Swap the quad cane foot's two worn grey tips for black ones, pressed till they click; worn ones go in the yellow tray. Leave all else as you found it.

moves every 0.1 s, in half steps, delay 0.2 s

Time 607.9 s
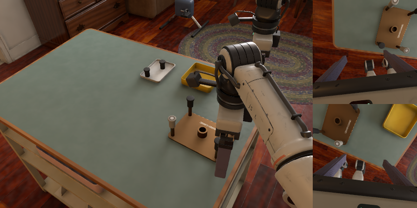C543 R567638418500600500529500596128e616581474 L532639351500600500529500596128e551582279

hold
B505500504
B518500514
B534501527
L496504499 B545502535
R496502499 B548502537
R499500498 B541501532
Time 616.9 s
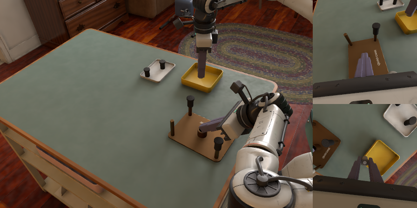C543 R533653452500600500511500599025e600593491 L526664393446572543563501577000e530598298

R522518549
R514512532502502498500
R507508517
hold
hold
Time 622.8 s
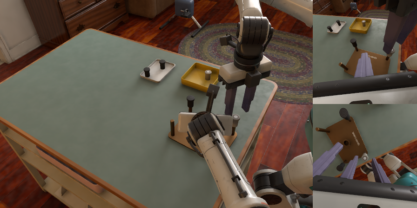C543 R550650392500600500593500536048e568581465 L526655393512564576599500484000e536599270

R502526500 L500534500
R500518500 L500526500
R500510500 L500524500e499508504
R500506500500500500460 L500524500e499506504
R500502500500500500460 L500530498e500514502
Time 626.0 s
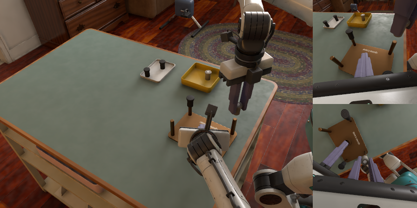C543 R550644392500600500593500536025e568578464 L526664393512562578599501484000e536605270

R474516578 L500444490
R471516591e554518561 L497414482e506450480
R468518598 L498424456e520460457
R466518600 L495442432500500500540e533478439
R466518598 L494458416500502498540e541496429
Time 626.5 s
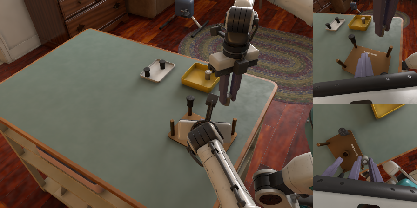C543 R544647410500600499593500536025e580584478 L525651389512564576599501484000e538596265

R468518598 L493466410500502498540e544498434
R468522600 L495472407500502500540e552500431
R466520600 L495470407e553498439
R466520598 L493470408
R467520596 L493472410500500498500
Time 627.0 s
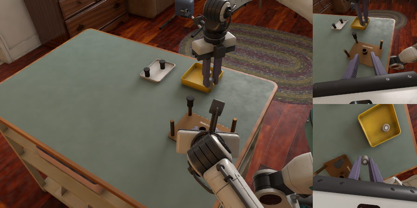C543 R535653438500600500593500536025e593589487 L523640366511564576599501484048e552595246

R470516587 L494474418
R474514576 L496478427
R480510557 L496484446
R487508539e502498502 L495490464
R492504520e500496500 L499494482
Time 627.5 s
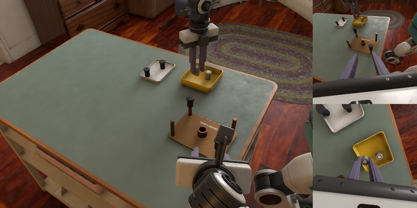C543 R527657462500600500593500536025e597593490 L522633343511564576599500485048e564596235

R497502507e500498500
L500502500
hold
hold
hold
R502500498
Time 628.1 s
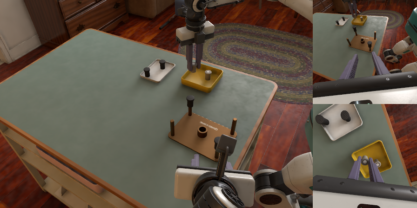C543 R526658466500600500593500536025e597592490 L521632340512564576599500484048e565595235

R504498497
hold
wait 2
R503524504
R507548505
R507546505
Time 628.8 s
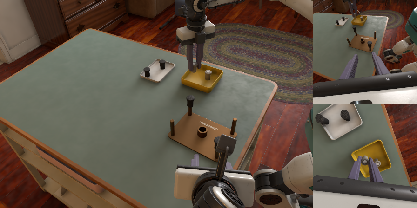C543 R527658465500600500593500536025e598593490 L521632340512564576599500484048e565595235

R505532505
R505520503
R502514502500500500511
hold
R500502500
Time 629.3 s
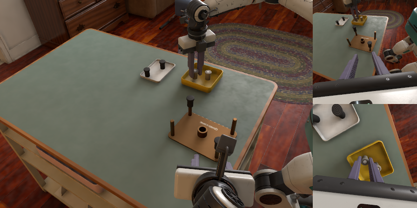C543 R528668466500600500593500536025e599596491 L521632340512564576599500484048e565595235

hold
hold
hold
R500476500
R496454503
R473452517505500503500
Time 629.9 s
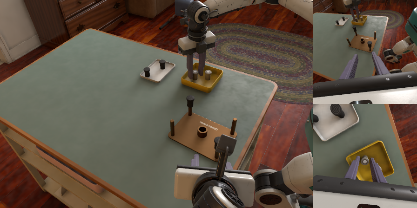C543 R528668467500600500593500536036e599595491 L521632340512564576599500484048e565595235

R446464535511500504512
R431474546515500505500e453480476
R424484549516500507500
R422486551516500507500
R424488551518500507500
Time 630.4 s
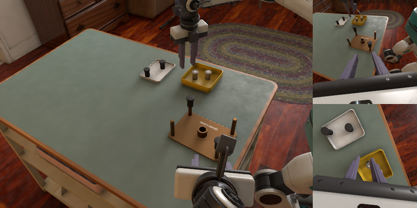C543 R516657475497600508593500536037e590591486 L521632340512564576599500484048e565595235

R430488548518500507500
R438490540513500506500
R453494531511500506500
R468496522509500504500
R484498511
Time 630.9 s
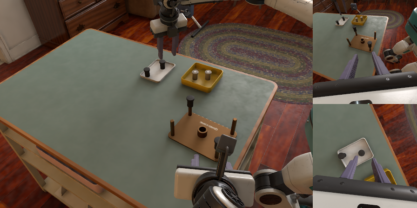C543 R498654487492597521593500536048e577590477 L521632340512564576599500484048e565595235

R494500503
hold
hold
R500532500
R500560502
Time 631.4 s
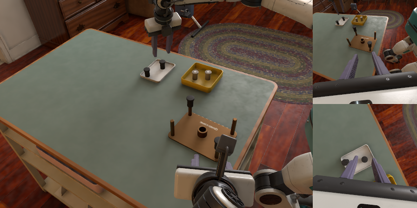C543 R495654489491597524593500535048e576590476 L521632340512564576599500484048e565595235

R501560504
R500542502
R500528500
R500520500
R500512500
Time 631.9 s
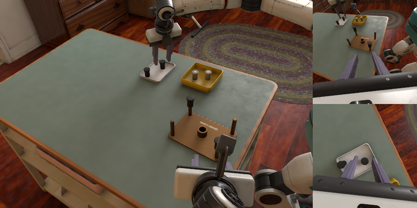C543 R495666490491597524593500535048e576595476 L521632340512564576599500484048e565595235

R500508500
hold
hold
R500498500500500500472
hold
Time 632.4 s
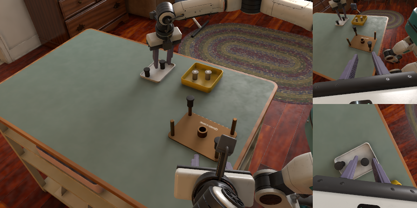C543 R495669490491597524593500535048e576596476 L521632340512564576599500484048e565595235

hold
hold
hold
hold
hold
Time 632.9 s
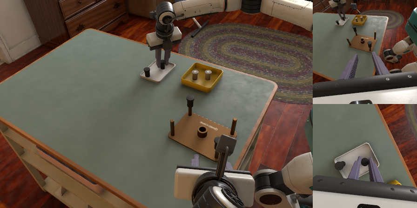C543 R495668490491597524593500535023e576596476 L521632340512564576599500484048e565595235

hold
R501478494500500500497
R501458482
R503458451
R507472421
R507478409
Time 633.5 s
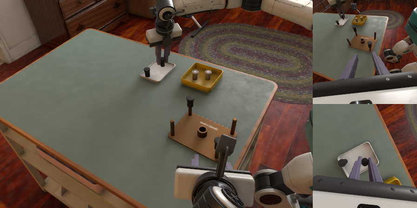C543 R495662484491597524593500535022e576593476 L521632340512564576599500484048e565595235

R507478407
R507478407e486480482
R509478407
R509478409
R507478409
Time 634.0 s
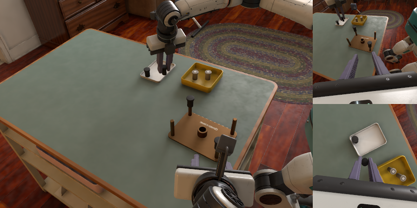C543 R497656459491596525593500535022e572589472 L521632340512564576599500484048e565595235

R507478409
R507478407
R507478407
R507478407
R507478407
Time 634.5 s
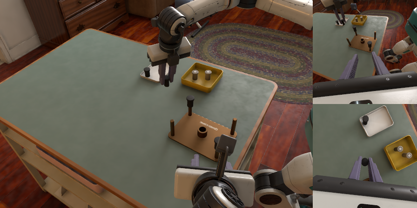C543 R499649433491597524593500535022e565585462 L521632340512564576599500484048e565595235

R507478407
R507478409
R507478411
R507480417
R507484427
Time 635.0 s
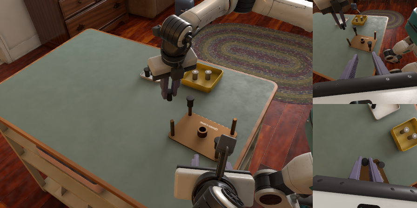C543 R500643408491597524594500535022e557582447 L521632340512564576599500484048e565595235

R504488446
R503492465
R501496482
hold
hold
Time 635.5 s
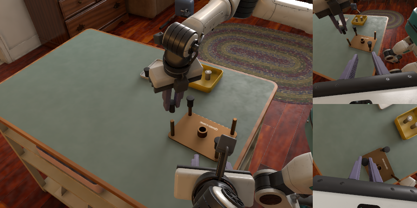C543 R501640395491597524594500535022e554580437 L521632340512564576599500484048e565595235

hold
R500520500
R500540500500498502500
R498542502
R498532502
R500522500
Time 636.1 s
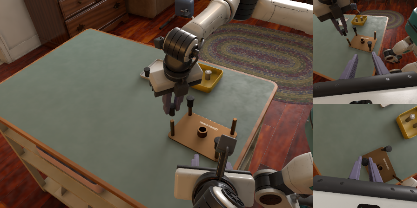C543 R501646395490597524593500536022e554583438 L521632340512564576599500484048e565595235

R502518500
R500516500
R500516500
R500510500500500500504
hold
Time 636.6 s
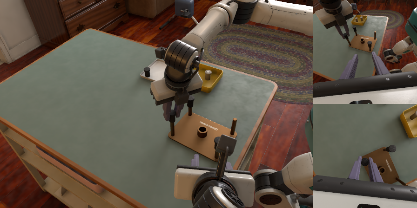C543 R501651395490597524593501536024e553586438 L521632340512564576599500484048e565595235

R500500500500500500504
R500500500
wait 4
R500504500500500500490
R500510500
R500516500
R500522500
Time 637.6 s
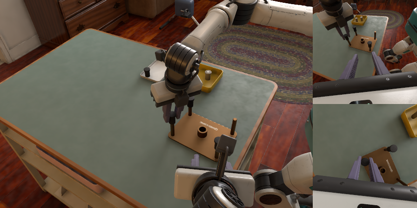C543 R501653395490597524593501536026e553586439 L521632340512564576599500484048e565595235

R500526500
R500526500
R500530500
R500534500
hold
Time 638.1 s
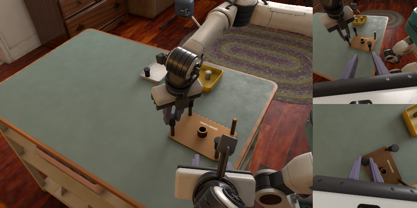C543 R501656395489596525593501536025e553588439 L522631340512564576599500484048e565595235

R500522500
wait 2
R500510500
R500502500498500498523
R500500500
hold
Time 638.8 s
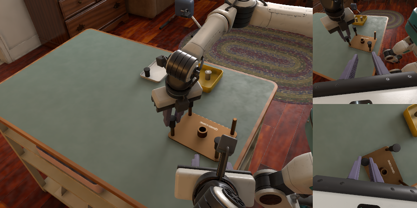C543 R501657395490596524593501536025e553588439 L521632340512564576599500484048e565596235

hold
hold
hold
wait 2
R498476502
R496456511
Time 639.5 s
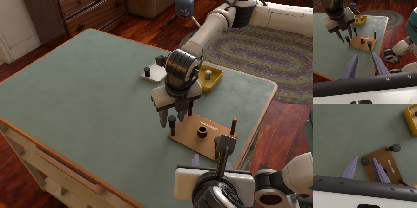C543 R501657395490597524593501536048e553588439 L521632340512564576599500484048e565595235

R488464543500496500500
R480488575502492500500e517488546
R474502590500492500500
R473504591500492500500
R473506591500492500500
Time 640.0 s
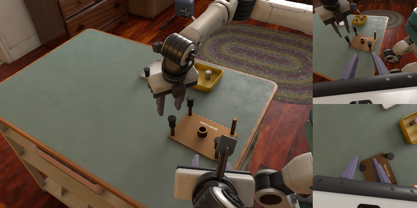C543 R498650406489597524592501540048e557585448 L521632340512564576599500484048e565595235

R473506591500492500500
R475506590502492500500
R473504591502492500500
R473504591500492500500
R475504592500492500500
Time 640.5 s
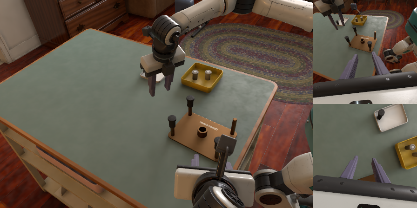C543 R491652432488597523588500547048e562587459 L521632340512564576599500484048e565595235

R475504590500492502500
R473506591500492502500
R473506591500492500500
R474504588502492500500
R475502580502492502500
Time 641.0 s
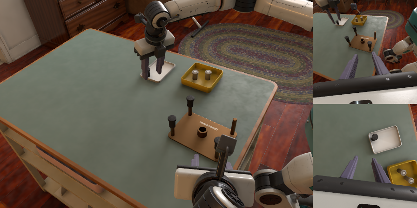C543 R484653457486597521584500554048e565589464 L521632340512564576599500484048e565595235

R479504569502494502500
R483504552500496502500
R488502535500496502500
R493498518
R499498504502500500500
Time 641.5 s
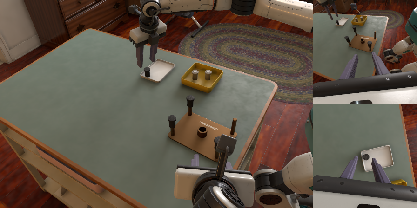C543 R478654476485597520581501558048e564591463 L521632340512564576599500484048e565595235

R500500500
hold
R500506500
R500530498
R500556500
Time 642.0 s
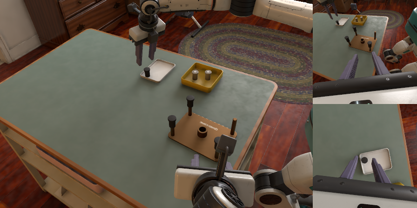C543 R478654477485597521581500559048e563592462 L521632340512564576599500484048e565595235

R500558502
R500542502
R500526500
R500518500
R500512500
